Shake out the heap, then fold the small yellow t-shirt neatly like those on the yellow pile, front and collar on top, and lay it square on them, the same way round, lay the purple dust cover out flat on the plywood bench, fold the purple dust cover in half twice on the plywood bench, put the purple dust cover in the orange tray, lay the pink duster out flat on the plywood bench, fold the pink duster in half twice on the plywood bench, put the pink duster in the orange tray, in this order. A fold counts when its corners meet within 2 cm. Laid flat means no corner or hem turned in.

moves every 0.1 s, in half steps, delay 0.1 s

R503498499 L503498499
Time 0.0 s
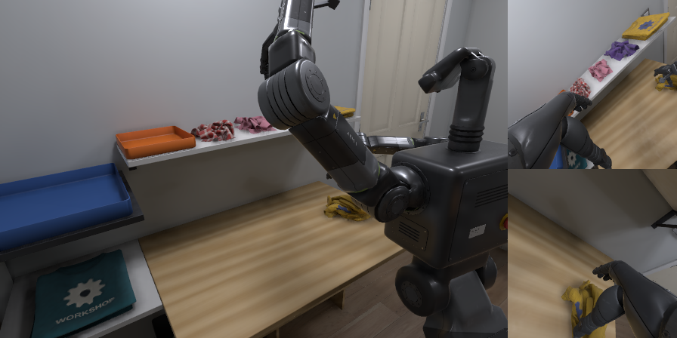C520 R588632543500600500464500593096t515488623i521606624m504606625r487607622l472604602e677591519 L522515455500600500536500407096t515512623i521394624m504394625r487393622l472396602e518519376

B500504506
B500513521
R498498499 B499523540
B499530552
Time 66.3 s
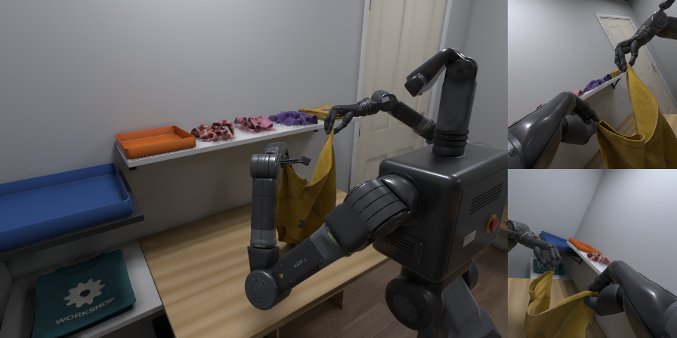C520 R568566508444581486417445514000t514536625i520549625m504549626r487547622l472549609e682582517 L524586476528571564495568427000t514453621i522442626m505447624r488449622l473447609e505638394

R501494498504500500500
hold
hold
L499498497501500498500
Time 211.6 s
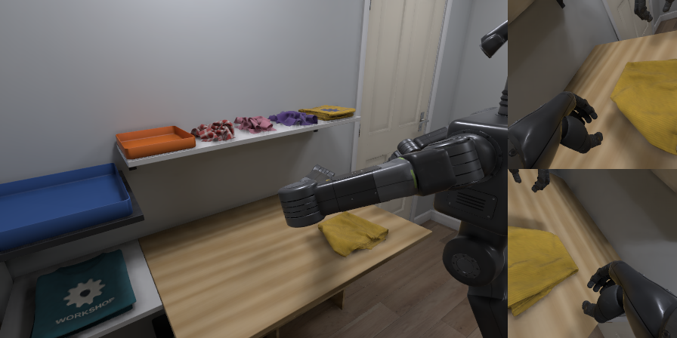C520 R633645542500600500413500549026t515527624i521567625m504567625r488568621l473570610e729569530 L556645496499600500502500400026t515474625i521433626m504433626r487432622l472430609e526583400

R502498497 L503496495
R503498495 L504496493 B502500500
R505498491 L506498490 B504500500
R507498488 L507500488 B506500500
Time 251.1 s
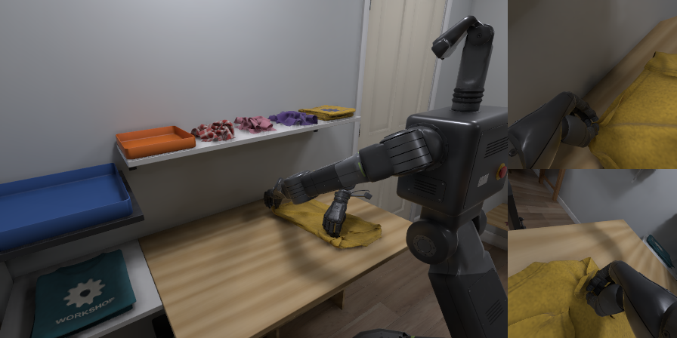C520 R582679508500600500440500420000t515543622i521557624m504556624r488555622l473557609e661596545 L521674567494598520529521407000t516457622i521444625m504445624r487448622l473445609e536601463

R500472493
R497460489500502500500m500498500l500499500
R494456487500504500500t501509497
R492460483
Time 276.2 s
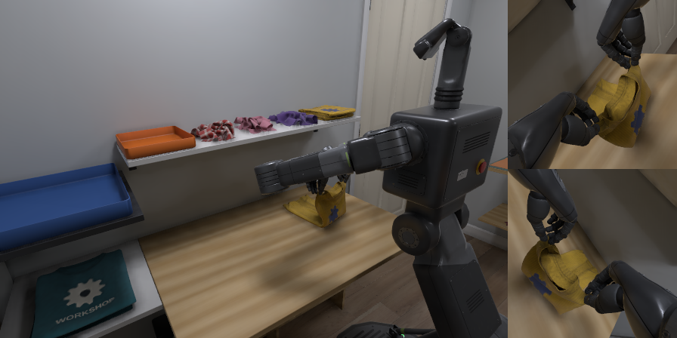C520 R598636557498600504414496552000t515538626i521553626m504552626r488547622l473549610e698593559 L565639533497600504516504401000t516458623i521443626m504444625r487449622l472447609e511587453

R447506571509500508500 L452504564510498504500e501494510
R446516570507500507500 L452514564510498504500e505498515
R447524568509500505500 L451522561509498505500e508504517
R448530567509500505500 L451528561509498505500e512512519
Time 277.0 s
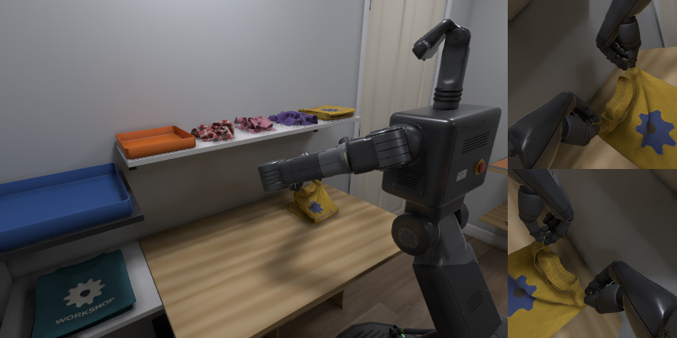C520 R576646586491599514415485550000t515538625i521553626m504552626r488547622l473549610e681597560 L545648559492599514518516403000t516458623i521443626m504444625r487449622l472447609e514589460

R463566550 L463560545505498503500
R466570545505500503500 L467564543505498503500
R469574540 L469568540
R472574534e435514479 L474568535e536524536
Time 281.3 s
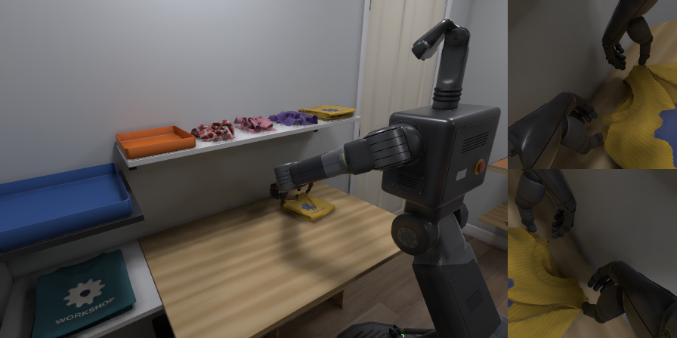C520 R563670606489598518413482546031t515524625i521570625m504570625r488570621l472572610e655600554 L528670579489598518514519403030t515476624i521431625m504430625r487430622l473429609e527596475

R532468489507466497500m500508500 L492468471498532508500
R535480489508466495500e539476521 L492480467498534508500e470444491
R535486489508466495500 L493488465499534506500
R532488489508464495500 L493488465499532506500
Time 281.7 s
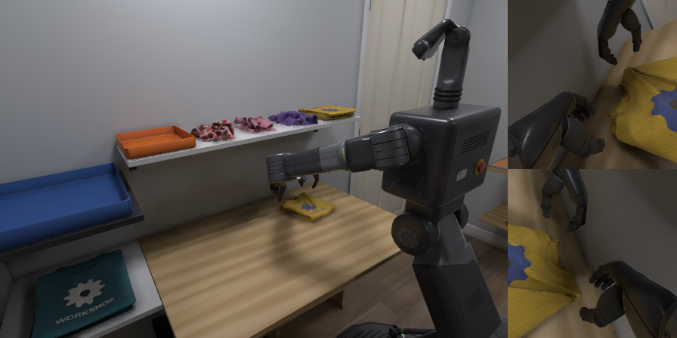C520 R569663605488597520404483524050t515515625i521579625m504579625r488580621l472581610e665595559 L527663574488598519492518402049t515485624i521421625m504421625r487421622l473419609e520586471

R532492489506466494500 L496492465497530505500e487446499
R528492489508468495500 L496492467498528508500
R524494487508468495500 L499494471499528506500
R524498487507466497500 L505496473499530506500
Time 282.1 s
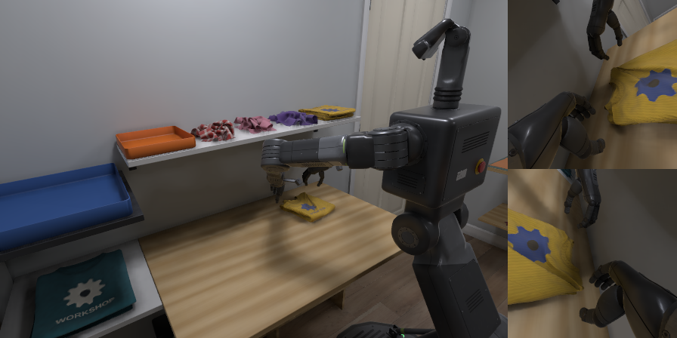C520 R575661603487597522401486501050t515514625i521579625m504579625r488580621l472581610e671594560 L525662568488597520470516406050t515486624i521421625m504421625r487421622l473419609e516576470

R521498489504464500500 L506498475504532505500
R520498491504464505500 L508496479509534505500
R518500490504464509500 L504500482510532504500
R517500492504464509500 L503498483510532504500
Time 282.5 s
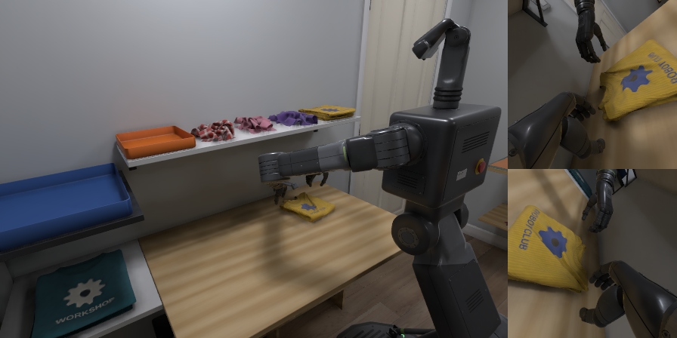C520 R579661601481596522404486476050t515514625i521579625m504579625r488580621l472581610e674597559 L526661563489596525450516415050t515486624i521421625m504421625r487421622l473419609e514585462

R517500492504464509500 L504500482511532505500
R515500491502464508500 L505500484511532505500
R514502492502464508500 L505502484511532505500
R511502493502464508500 L506502487510532504500
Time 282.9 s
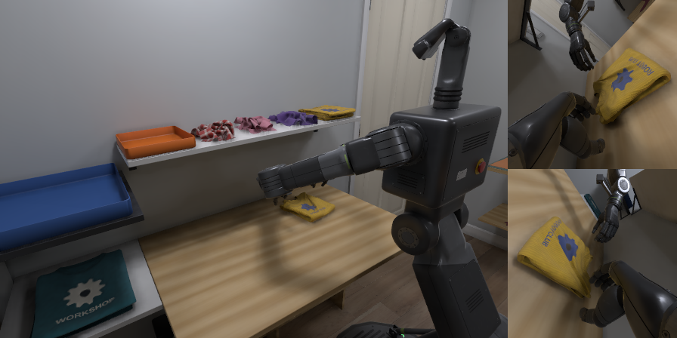C520 R581662599469594518414481452050t515514625i521579625m504579625r488580621l472581610e673600557 L526662560493594534432520429050t515486624i521421625m504421625r487421622l473419609e515593456

R509502494502470508500 L504504490508528502500
R506502494503478507500 L504502493506520501500
R505500496502488504500 L503502495504512500500
hold
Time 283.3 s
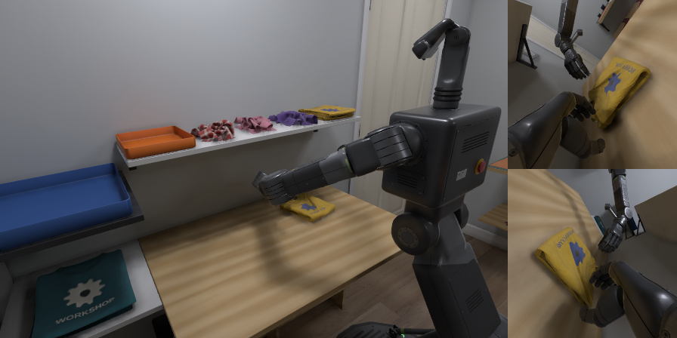C520 R583663598461591512428477435050t515514625i521579625m504579625r488580621l472581610e666600556 L527663558499592540420523445050t515486624i521421625m504421625r487421622l473419609e517598456

hold
hold
R501498498
R500498496 L500498496499500502500 B501499500
R498498492 L498498492 B502497500
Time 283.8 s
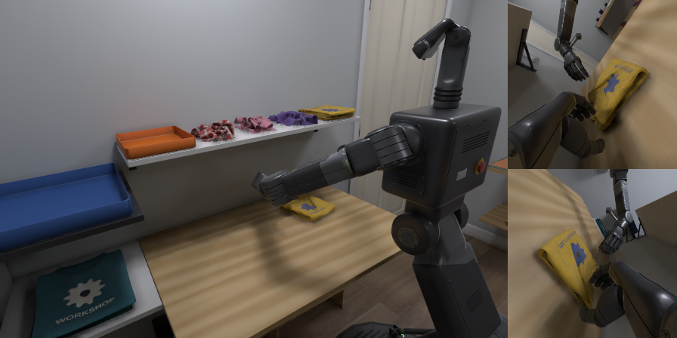C520 R583663598460591511429477433050t515514625i521579625m504579625r488580621l472581610e665600556 L527663558499591541418523447050t515486624i521421625m504421625r487421622l473419609e518598456

R497498489 L496496488e493492493 B503495500
R495498485 L497496486 B504494500
R494498482 L494496482 B505493499
R492498479 L490498478 B506491499
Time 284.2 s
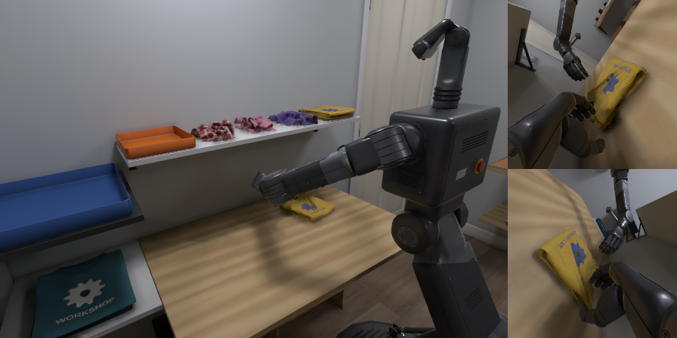C520 R582663598460591511429477433050t515514625i521579625m504579625r488580621l472581610e667601558 L527663558499591541418523447050t515486624i521421625m504421625r487421622l473419609e517597457

R490498475500498500500e508500502 L490498475 B507489499
R489498472 L491498473 B507489500
R489496472 L490498470500498500500 B508488499
R488496467 L488498467 B509487499
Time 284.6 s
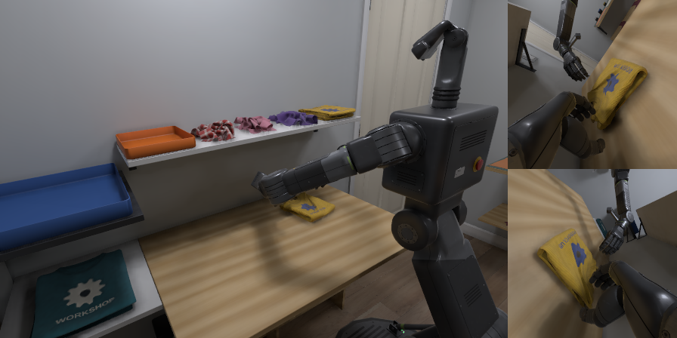C520 R582663598461591511429478433050t515514625i521579625m504579625r488580621l472581610e672602563 L527663558499591541418523447050t515486624i521421625m504421625r487421622l473419609e517597457

R488498467 L488498467 B509486499
R487500468 L487498468 B509486499
R487498468 L487498468 B509486499
R488496467 L486498466 B509486500
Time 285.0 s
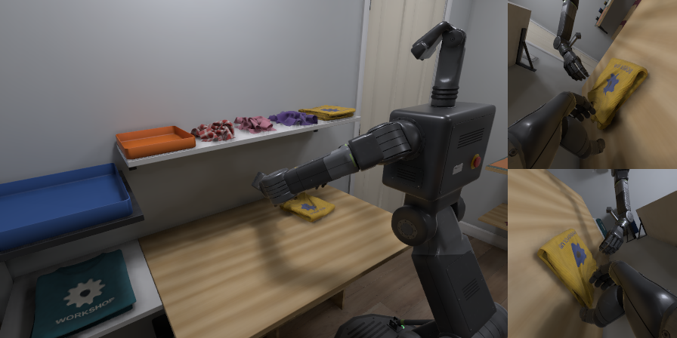C520 R583663598461591511429477433050t515514625i521580625m504579625r488580621l472581610e677603568 L527663558499591541419523447050t515486624i521421625m504421625r487421622l473419609e518597457

R487496468 L487496468e491490476 B509487500
R488498469 L488496469 B508487499
R487498471 L487498471 B508488499
R489498472 L492500471 B507488499
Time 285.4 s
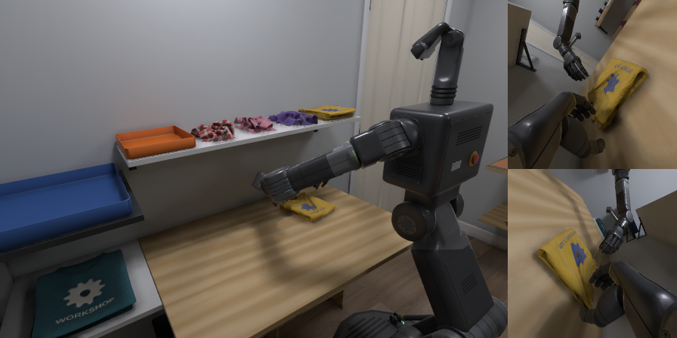C520 R583662598461591511429477434050t515514625i521580625m504579625r488580621l472581610e681604573 L527662558499591541418523447050t515486624i521421625m504421625r487421622l473419609e519595458

R490496475 L491496476 B507490499
R492498479 L492496479 B506491499
R493498484 L492496483 B505493500
R494498487 L495500485 B504494500
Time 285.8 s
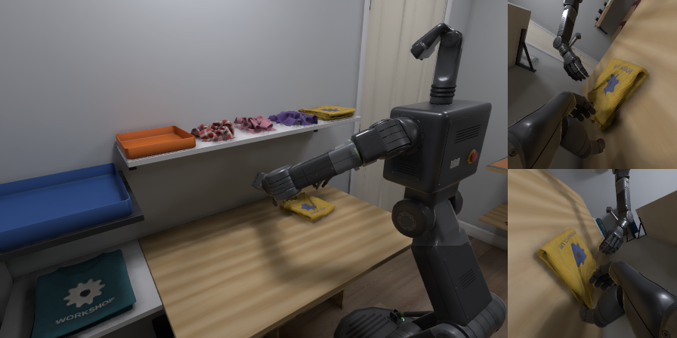C520 R583662598461591511429477434050t515514625i521580625m504579625r488580621l472581610e684605578 L527662558499591541418523447050t515486624i521421625m504421625r487421622l473419609e521595458

R496496488500498500500 L497498489 B503496500
R500498493 L500498493 B501497500
hold
hold
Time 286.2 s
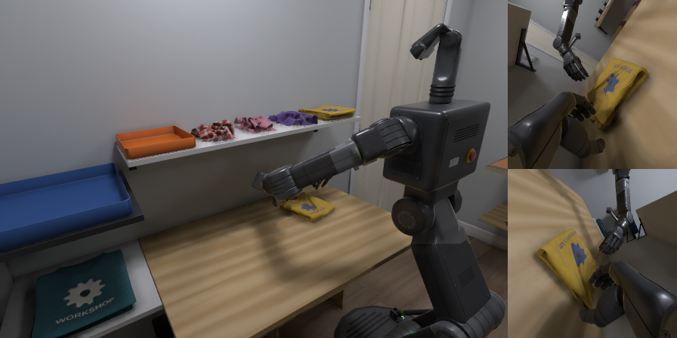C520 R583663598461591511429477433050t515514625i521580625m504579625r488580621l472581610e685605579 L527663558499591541418523447050t515486624i521421625m504421625r487421622l473419609e522595459

hold
hold
hold
hold
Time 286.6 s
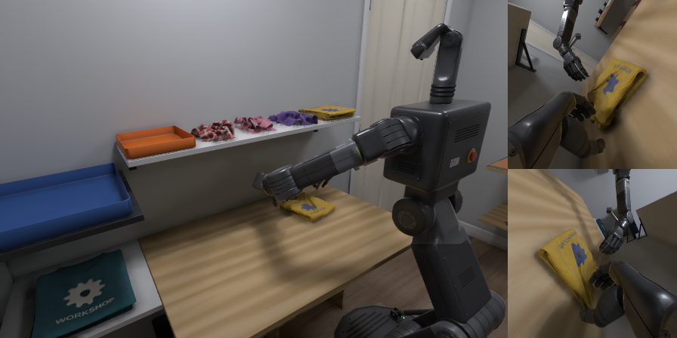C520 R583663597461591511429477433050t515514625i521579625m504579625r488580621l472581610e685605579 L527663558499591541418523447050t515486624i521421625m504421625r487421622l473419609e522595459

hold
R495500497499500502500t500505500i500496500m500496500r500496500l500498500 L509500508501500498500t500503500i500497500m500497500r500497500l500496500
R486504496498498503500i500495500m500495500r500495500l500497500 L516504517502502497500
R477510495496498507500l500496500 L522510525505502496500r500497500
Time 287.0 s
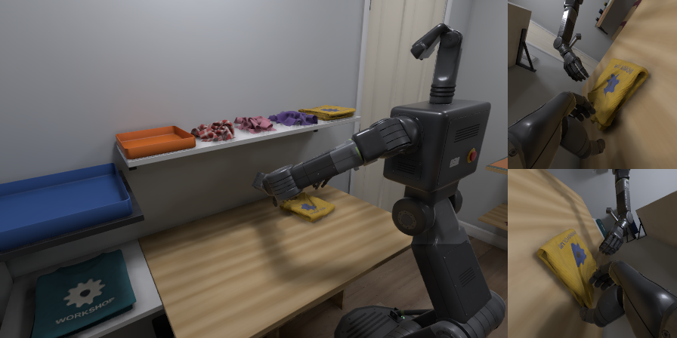C520 R582663597460591510429477433046t515516625i521578625m504577625r488578621l472580610e684606579 L528663559500591541418524447053t515487624i521420625m504419625r487419622l473416609e522595459

R474516496495498509500t500505499m500499500 L524514529506502494500
R477522495493498507500t500501500m500499500l500499500 L524520526507502493500
R482524498494498506500l500499500 L521524520506502494500
R487530499497498505500 L517528515505502496500
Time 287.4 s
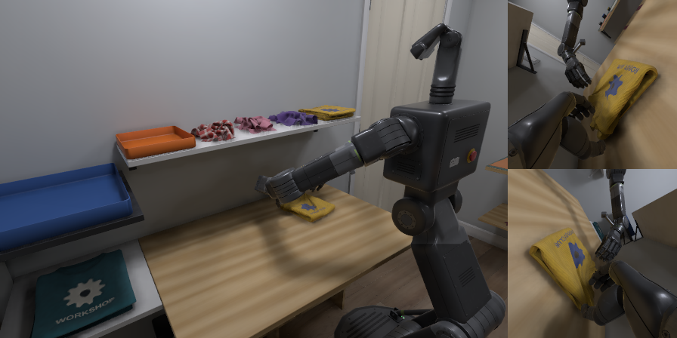C520 R576667597455589506432470433039t515521624i521575625m504575625r488575621l472577610e677609576 L532667565505589545419529450055t515488624i521418625m504418625r487417622l473415609e525600464

R489534498t500499500 L516532512
R495532497499500502500 L512528507
R498524499 L507520504501500498500
L504510500
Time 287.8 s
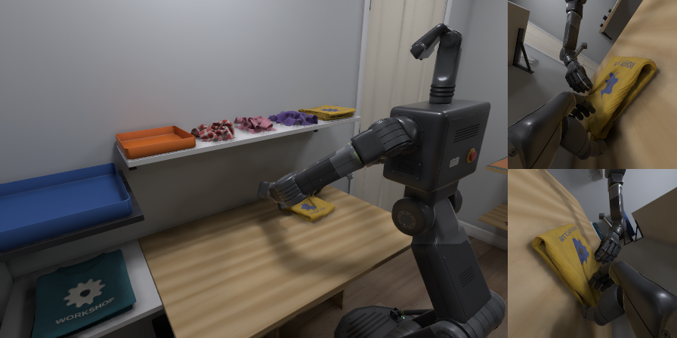C520 R574674596454588504433468433040t515519625i521575625m504574625r488575621l472577610e670611572 L535673567507589546419532451055t515488624i521418625m504418625r487417622l473415609e529605468

R503502499
hold
R503498499
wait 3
R502496501
hold
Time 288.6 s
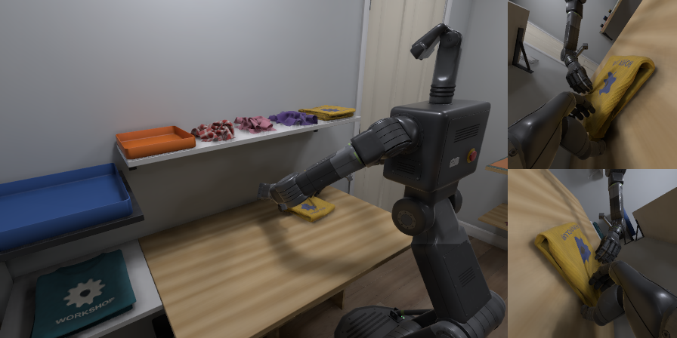C520 R574675596454588504433468433040t515519624i521575625m504574625r488575621l472577610e668611571 L535674567507588546419532451055t515488624i521418625m504418625r487417622l473415609e530606469

hold
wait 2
R501502498 L503502499l500501500
R503508499 L503508499
R503514499 L503514499
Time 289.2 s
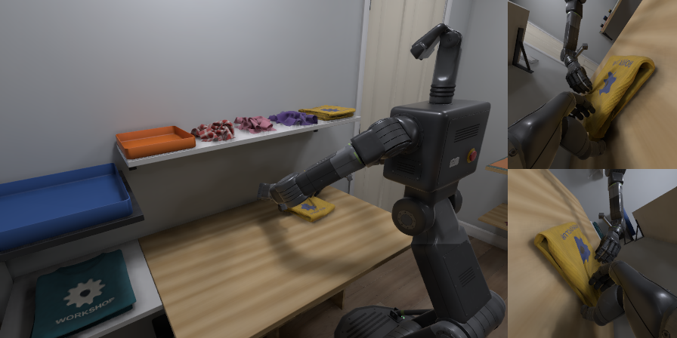C520 R574675597454588504433468433040t515519624i521575625m504574625r488575621l472577610e668611571 L535674567507588546419532451056t515488624i521418625m504418625r487417622l473415609e530606469

R503516499 L503516499
R502514497 L501514498
R504510498 L503510499
R503506499 L503506499
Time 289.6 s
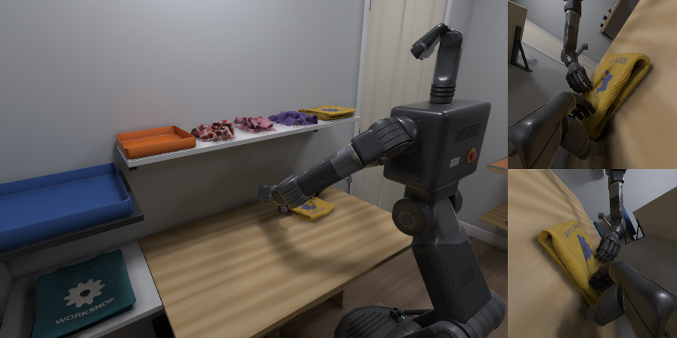C520 R574677597453588504433468433040t514520624i521575625m504574625r488575621l472577610e665611570 L535677567507588546419532451055t514487624i521418625m504418625r487417622l473416609e531608470

hold
R500502500t503498500 L502504501t502501501
Lt503502501
Rt503498501 Lt502499500i500501500r500505500l500504500
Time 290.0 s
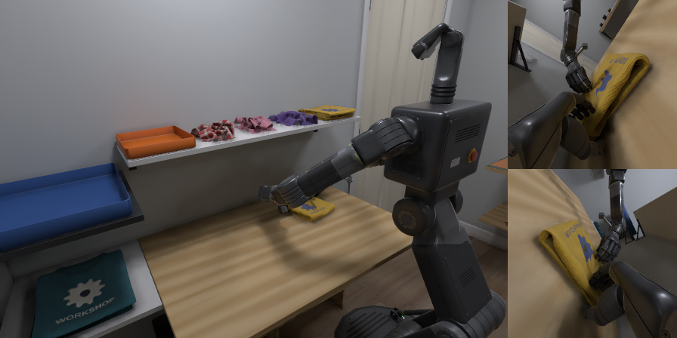C520 R574677597454588505433468433039t514520624i521575625m504574625r488575621l472577610e665611570 L535677567507588546419532451054t514487624i521418625m504418625r487417622l473416609e531608470

Rt503497501 L506504501t501493500i500504500m500502500r500506500l500506500
L508504502t501488499i500506500m500503500
L510504504t502483498i499509499m500505499r500503500
L508502502i500508499m500506499r500504500l500503500
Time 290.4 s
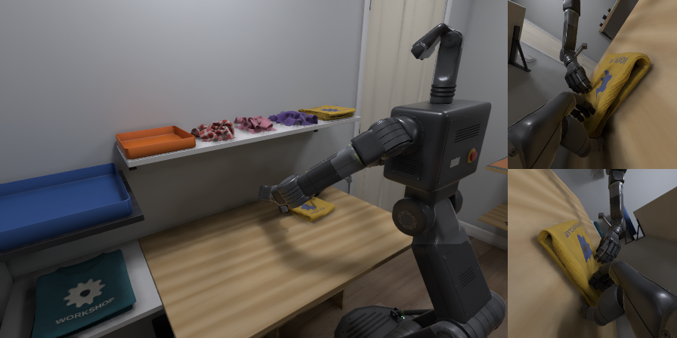C520 R573677597454588505433468433040t515520624i521575625m504574625r488575621l472577610e665611570 L536677568507588546419532451043t515479624i521422625m504420625r487423622l473421609e531608471

L508500502t501488498i500509499m500507499r500506500l500505500
R505504496t501500500r500496500l500497500 L506500501t500491498i500508499m500507500r500506500l500506500
R503504495t501505500i500498500m500499500r500494500l500495500 L506502501i500507499m500506499r500506500l500506500
R501502494t501510498i500495499m500497499r500495500 L506504501t500494498i500506499m500506499r500505500l500506500
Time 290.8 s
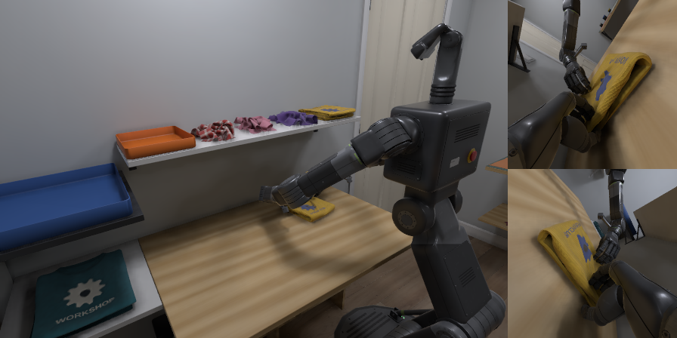C520 R574677597454588505433468433039t514520624i521575625m504574625r488573621l472575610e665611570 L537678568507588546419532451019t516465621i521432624m504428624r487429622l473427609e532608471

R500502493t502516497i500492499m500496499 L506504501t500497500i500504500m500504500r500505500l500505500
R497502493t501512497m500496499r500498500l501497500 L506504501t500496499i500504499m500504500
Rt501510498i500494500m500495500r500497500l500497500 L506504501t500496499i500504499m500503500r500503500l500503500
R499498495t499492503i500502501m500500501r500498500 L508502502t501495499i500505499m500504500r500503500l500503500
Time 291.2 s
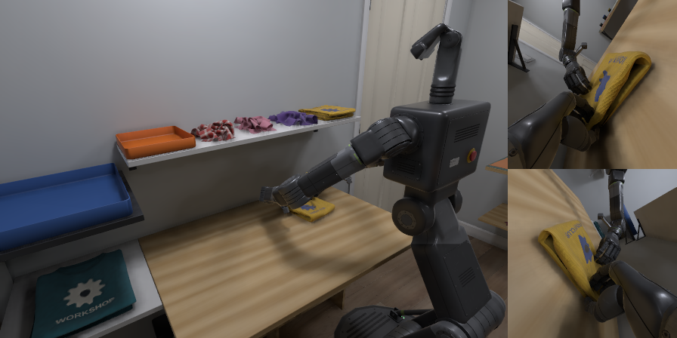C520 R573678596454588504433468433019t516535621i521567624m504570624r488569621l472571610e665612570 L537679569507588546419533451011t516461621i521436624m504433624r487434622l473432609e533609472

R500498496t499493503i500499501m500497501r500497500l500497500 L508502502
R500502496t499495503i500498501m500496501r500496500l500496500 L508502502i500505500r500502500l500502500
R498502496 L508502502t501496499i500505499m500502499r500503500l500502500
R498502496t500503501i500495500m500495500r500495500l500495500 L508502502m500502500l500502500
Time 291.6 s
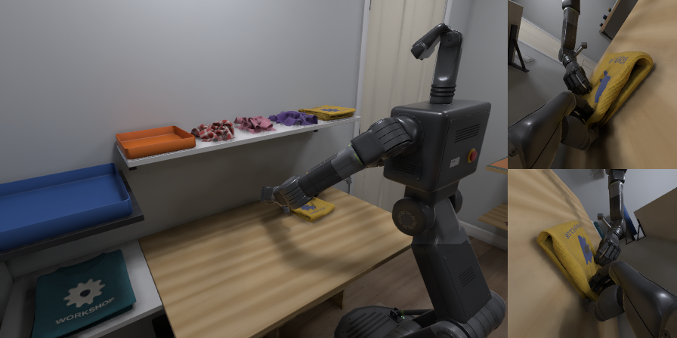C520 R572678595453588504433468433020t515531624i521565625m504566626r488565621l472567610e665612569 L538679569507588547419533451006t516459621i521439624m504436624r487437622l472435609e533609472

R496502495t501502500i500498500m500499500r500495500l500495500 L510502504t501495499i500505499m500503500l500502500
R499500495t502509498i500495499m500497499r500495500l500495500 L510500504r500501500
R499500495t502515495i500491497m500495498r500496500l500496500 Lt501494498r500502500l500502500
R500500496i500492498 L507502500i499505499m500502499l500502500
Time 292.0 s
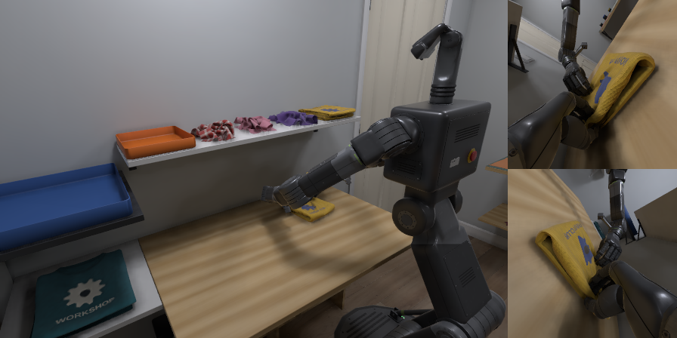C520 R572678594454588504433468433011t515536624i521561625m504562625r488559621l472561610e664612569 L539679570507588546419533451004t515459621i521440624m504438624r487439622l472438609e533609472

R499500497t500504499i500497500m500498500r500498500l500498500 Lt501493498i499506499r500502500
R501502498t501500500i500498500
Rt501503499i500497499m500499500l500499500 Lm500502500l500501500
Rt501506498i500495498m500497499r500498500l500498500 L504502500t502492498i500506498m500503500r500502500
